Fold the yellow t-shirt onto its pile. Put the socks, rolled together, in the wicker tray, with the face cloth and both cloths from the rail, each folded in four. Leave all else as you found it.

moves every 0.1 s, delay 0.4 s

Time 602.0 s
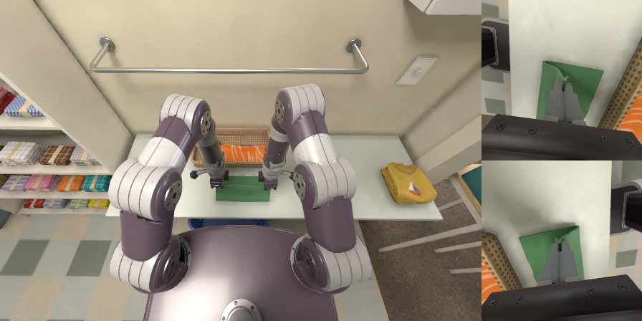C557 R531701342500600500499500400004e533574330 L477701342500600500500500600004e473576324 E500557

hold
hold
hold
hold
hold
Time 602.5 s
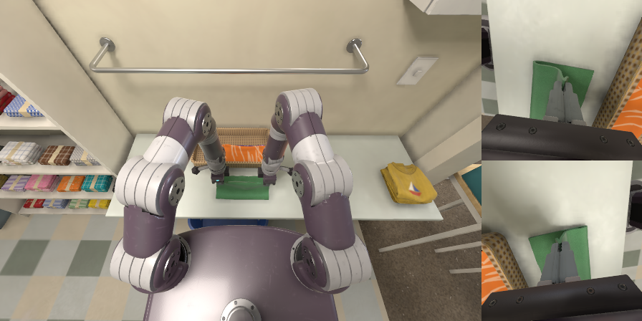C557 R531704347500600500499500400004e534578332 L477704347500600500500500600004e472580326 E500557

hold
R497504508 L498504506
R495509517 L496509512
R495512518 L496511514
R496511514 L497511511
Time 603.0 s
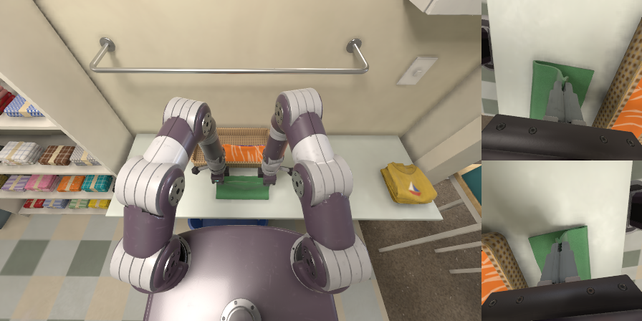C557 R531704347500600500499500400004e534578332 L477704348500600500500500600004e472580326 E500557

R498511509 L499511507
R500511505 L500511504
R500511502 L500510503
R500510501 L500510502
R500509500 L499510499
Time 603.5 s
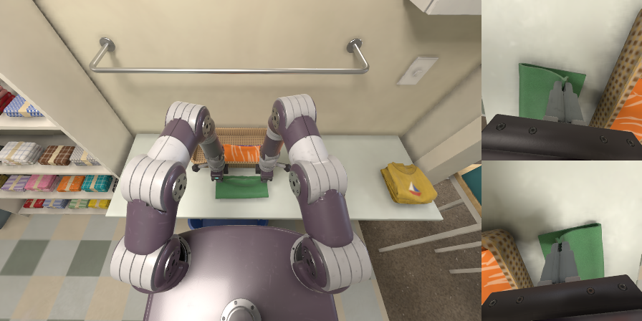C557 R529709355500600499499499400004e533584334 L476709353500600499500501600004e471585329 E500557

R500508498 L500509498
R500507496 L500508496
R500506496 L500506496
R500503497 L500503497
R500502498500500500510 L500502498500500500510
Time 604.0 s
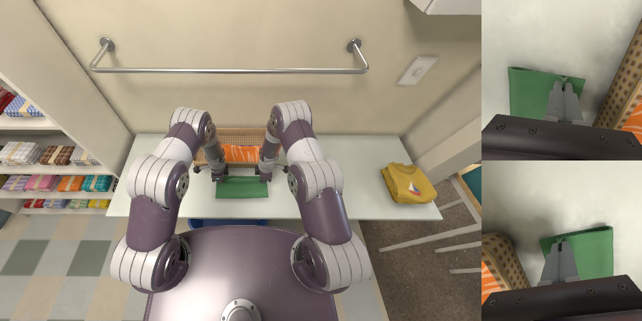C557 R529715356500600500499500400004e533590336 L476715355500600500500500600004e471591331 E500557

R500502499500500500506 L500501499500500500505
R500501501 L500501500499500500507
R500501502499500500504 L500501502
R500501503500500500509 L500501503500500500506
R500501503 L500500503
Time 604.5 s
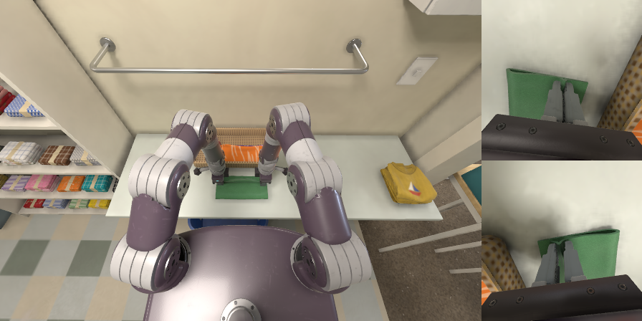C557 R529717356500600500499500400013e532592337 L476717354500600500500500600014e471594332 E500557

R500501503500500500506 L500500503500500500505
R500501503 L500501503
R500500503500500500505 L500500503500500500505
R501501503 L500500503
R501501503 L500500503
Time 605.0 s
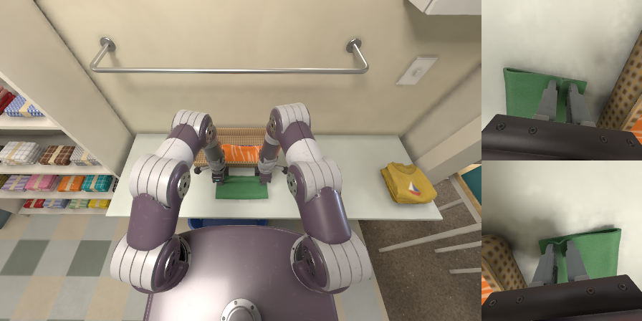C557 R528717357500600500499500400025e532593337 L476717356500600500500500600025e471594332 E500557

hold
hold
R500498500 L500498500
R500495500 L500495500
R500492499 L500491499
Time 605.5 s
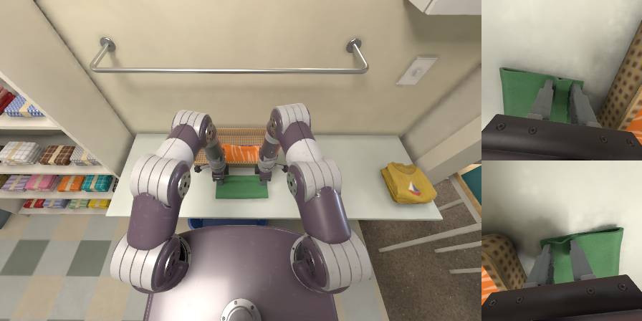C557 R529717359500600499500499400030e533593337 L476717357500600499500501600030e471595333 E500557

R500488499 L500487499
R500484499 L500483499
R500483498 L500482499
R500488499 L500489499
L500496499
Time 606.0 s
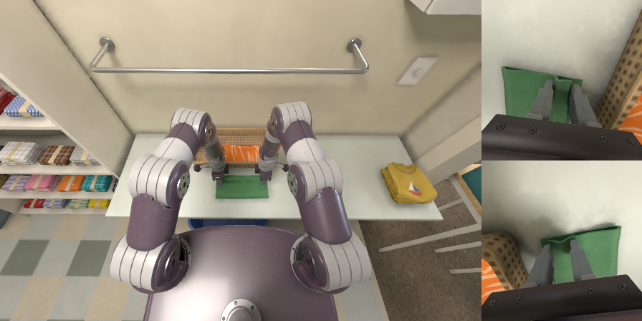C557 R529715358500600499500499400030e533592336 L476715357500600500500500600030e471593332 E500557

hold
hold
R496498495500508500500 L497498501500507500500
R492496491500516500500 L494496502501514500500
R490496489500519500500 L493495503501517500500
